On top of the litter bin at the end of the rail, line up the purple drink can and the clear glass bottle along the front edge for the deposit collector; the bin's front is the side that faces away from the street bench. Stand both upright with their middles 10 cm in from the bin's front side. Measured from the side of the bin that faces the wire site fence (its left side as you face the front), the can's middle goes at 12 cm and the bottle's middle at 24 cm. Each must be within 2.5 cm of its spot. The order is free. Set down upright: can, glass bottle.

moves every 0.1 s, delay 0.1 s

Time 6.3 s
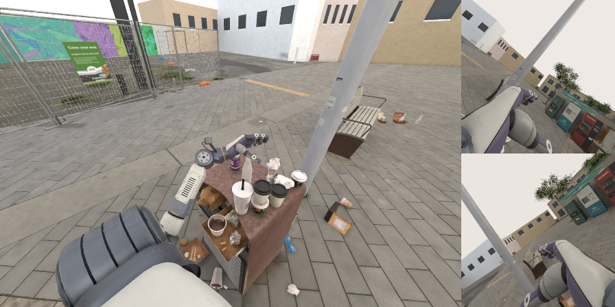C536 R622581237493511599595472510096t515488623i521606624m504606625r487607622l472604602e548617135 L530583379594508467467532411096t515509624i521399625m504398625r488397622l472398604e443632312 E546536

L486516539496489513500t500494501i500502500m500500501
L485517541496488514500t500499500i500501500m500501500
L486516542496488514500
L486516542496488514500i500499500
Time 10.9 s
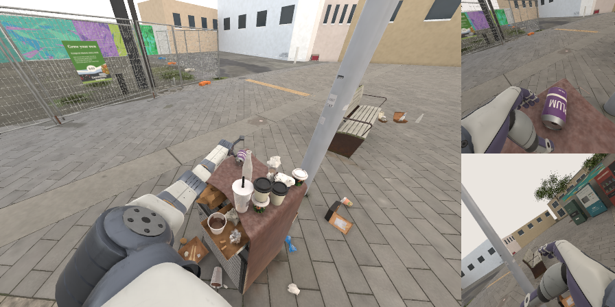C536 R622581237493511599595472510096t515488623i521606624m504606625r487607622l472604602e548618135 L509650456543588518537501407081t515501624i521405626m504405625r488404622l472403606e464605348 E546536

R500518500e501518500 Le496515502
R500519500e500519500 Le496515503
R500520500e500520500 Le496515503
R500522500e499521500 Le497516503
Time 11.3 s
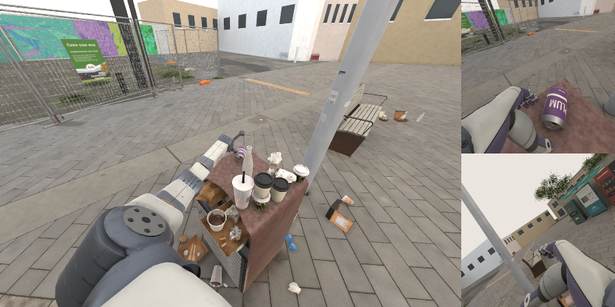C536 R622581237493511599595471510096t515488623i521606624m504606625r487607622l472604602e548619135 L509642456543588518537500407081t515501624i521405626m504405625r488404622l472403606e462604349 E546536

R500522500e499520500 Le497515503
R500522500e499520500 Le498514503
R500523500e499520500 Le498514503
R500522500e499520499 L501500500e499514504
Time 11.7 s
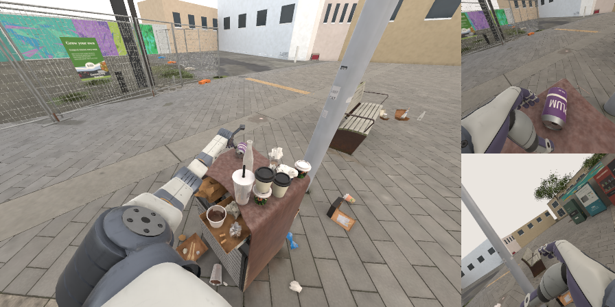C536 R622582237493511599595471510096t515488623i521606624m504606625r487607622l472604602e547619135 L509634456543588518537500407081t515501624i521405626m504405625r488404622l472403606e461602350 E546536

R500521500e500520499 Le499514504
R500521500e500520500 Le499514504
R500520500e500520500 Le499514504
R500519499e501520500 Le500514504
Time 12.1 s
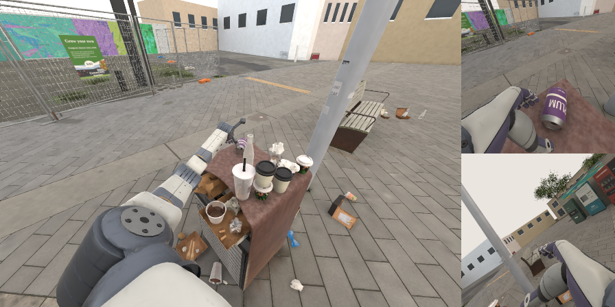C536 R622582237493511599595472510096t515488623i521606624m504606625r487607622l472604602e547619135 L509625456543588518537501407081t515501624i521405626m504405625r488404622l472403606e460599351 E546536

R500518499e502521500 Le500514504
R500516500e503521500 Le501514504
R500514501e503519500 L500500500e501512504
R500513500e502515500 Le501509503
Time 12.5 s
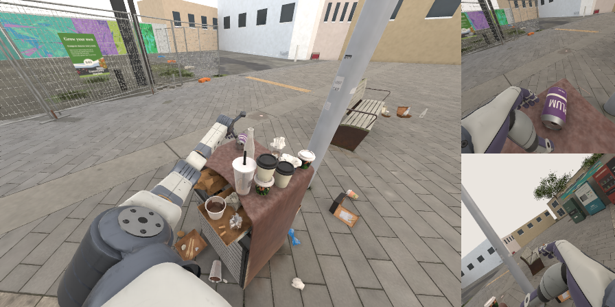C536 R622581237493511599595472510096t515488623i521606624m504606625r487607622l472604602e548618135 L510616456543588518537501407081t515501624i521405626m504405625r488404622l472403606e460596353 E546536

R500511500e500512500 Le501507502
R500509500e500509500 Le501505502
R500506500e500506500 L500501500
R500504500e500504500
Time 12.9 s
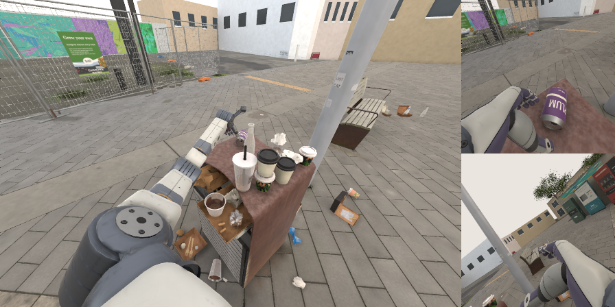C536 R622580237493511599595472510096t515488623i521606624m504606625r487607622l472604602e548618135 L509611456544588518537501407081t515501624i521405626m504405625r488404622l472403606e460594353 E546536

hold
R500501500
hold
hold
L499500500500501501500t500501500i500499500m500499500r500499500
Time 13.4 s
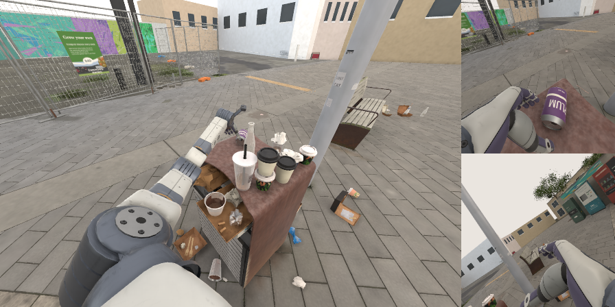C536 R622580237493511599595471510096t515488623i521606624m504606625r487607622l472604602e548617135 L510611456544588518537501407081t515501624i521405626m504405625r488404622l472403606e460594353 E546536

L498493501503505504500t500505500i500495500m500495500r500495500l500497498
L496486502506510508500m500495500
L496484503508513510500m500496500
L496485503509514511500l501500500
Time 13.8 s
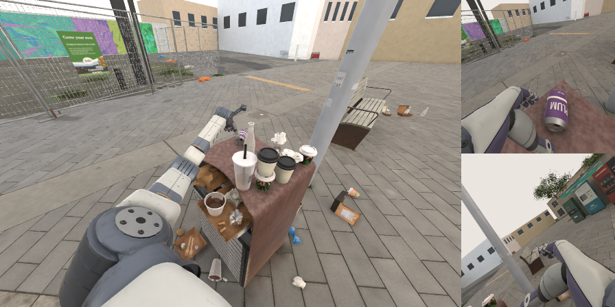C536 R622580237493511599595471510096t515488623i521606624m504606625r487607622l472604602e548617135 L508606457537591519524511404091t515506624i521400626m504400625r487399622l472400604e458592354 E546536

L496487503508514511500l501501501
L497488503508514511500
L498489504508514510500l500499500
L498490503509514510500
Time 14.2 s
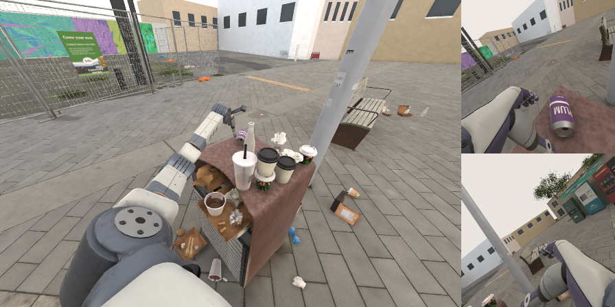C536 R622580237493511599595471510096t515488623i521606624m504606625r487607622l472604602e548617135 L506601458526593524501525403092t515507624i521400626m504400625r488399622l473401605e455590355 E546536

L498491503509513510500
L499493503508513511500
L500494503508514510500
L500495503508514510500
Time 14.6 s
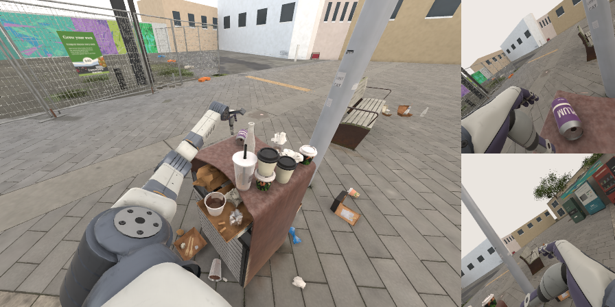C536 R622581237493511599595472510096t515488623i521606624m504606625r487607622l472604602e548617135 L505598460517593532477535409092t515507624i521400626m504400625r488399622l473401605e452588355 E546536

L501497503508513511500
L502497503508513510500
L502498502509514510500
L502499502509514511500
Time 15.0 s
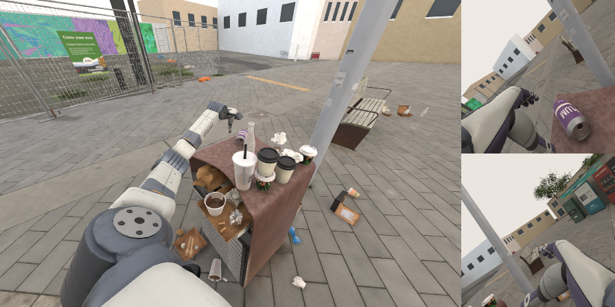C536 R622581237493511599595472510096t515488623i521606624m504606625r487607622l472604602e548617135 L506596461510591540454540421092t515507624i521400626m504400625r488399622l473401605e450586355 E546536

L503500502508513511500
L504500502508514510500
L505501501508514510500
L504502501508513510500
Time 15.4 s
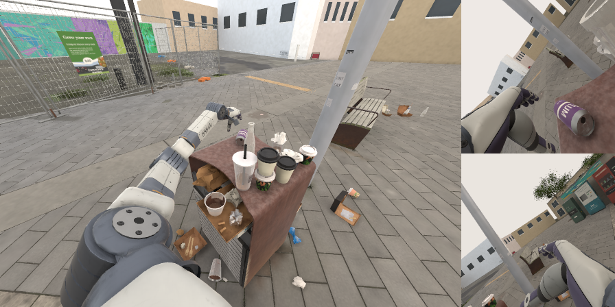C536 R622581237493511599595472510096t515488623i521606624m504606625r487607622l472604602e548617135 L507596462505587550433540437092t515507624i521400626m504400625r488399622l473401605e449585355 E546536

L505503501508513510500
L506503501509514511500
L506504501509514511500
L506505500508514511500
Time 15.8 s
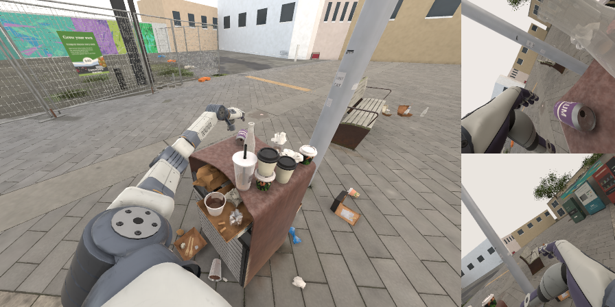C536 R622581237493511599595471510096t515488623i521606624m504606625r487607622l472604602e548617135 L509597463503580560416535457092t515507624i521400626m504400625r488399622l473401605e450584356 E546536

L506505500508514510500
L506505500508514510500
L507505500508513511500
L507506499508514511500
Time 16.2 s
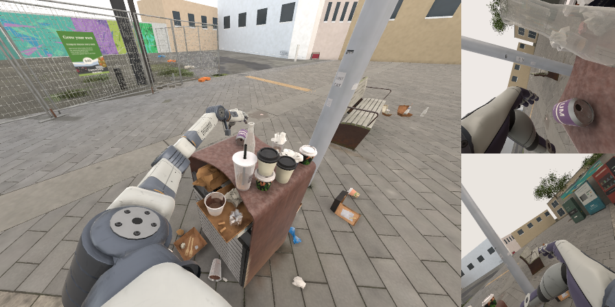C536 R622580237493511599595471510096t515488623i521606624m504606625r487607622l472604602e548617135 L512599464504573568405524479092t515507624i521400626m504400625r488399622l473401605e452584356 E546536

L507506499508514511500
L506506500509514511500
L505507500509514511500
L505508499508514511500
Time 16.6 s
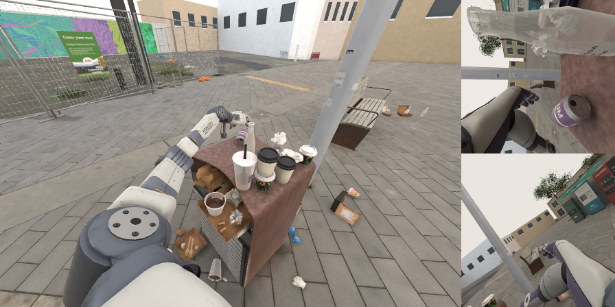C536 R622581237493511599595471510096t515488623i521606624m504606625r487607622l472604602e548617135 L515601464507565576400510501092t515507624i521400626m504400625r488399622l473401605e454584357 E546536

L505507499508513510500
L504507499508512509500
L502506500506510508500
L502504500505508507500
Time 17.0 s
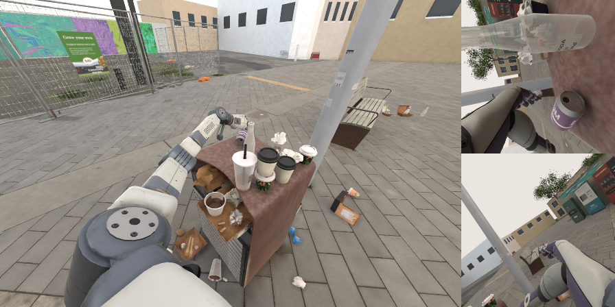C536 R622581237493511599595471510096t515488623i521606624m504606625r487607622l472604602e548617135 L517604463513558581402495519092t515507624i521400626m504400625r488399622l473401605e457583357 E546536

hold
L501501499501502501500
hold
hold
